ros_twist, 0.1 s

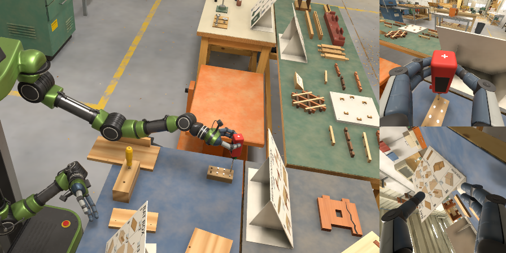R 462 -206 882, 63 -73 -26, 12 42 -90, 70, tips 0 -44 145, 12 43 147, -12 43 147. L 979 215 1012, 89 34 -29, 36 -93 0, 35, tips 0 27 145, 12 -25 146, -12 -25 146. Base. Camera 873 -1064 2108, -6 77 -64, 98 16 9

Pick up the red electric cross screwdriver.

right_twist: {linear: {x: 0.000, y: 0.000, z: 0.000}, angular: {x: 0.00, y: 0.00, z: 0.00}}
right_gripper: {position: 0.070}
right_thumb: {thumb_x: 0.000, thumb_y: 0.000, thumb_z: 0.000}
right_index: {index_x: 0.000, index_y: 0.000, index_z: 0.000}
right_middle: {middle_x: 0.000, middle_y: 0.000, middle_z: 0.000}
left_twist: {linear: {x: 0.000, y: 0.000, z: 0.000}, angular: {x: 0.00, y: 0.00, z: 0.00}}
left_gripper: {position: 0.020}
left_thumb: {thumb_x: 0.000, thumb_y: 0.000, thumb_z: 0.000}
left_index: {index_x: 0.000, index_y: 0.000, index_z: 0.000}
left_middle: {middle_x: 0.000, middle_y: 0.000, middle_z: 0.000}
cmd_vel: {linear: {x: 0.000, y: 0.000}, angular: {z: 0.00}}
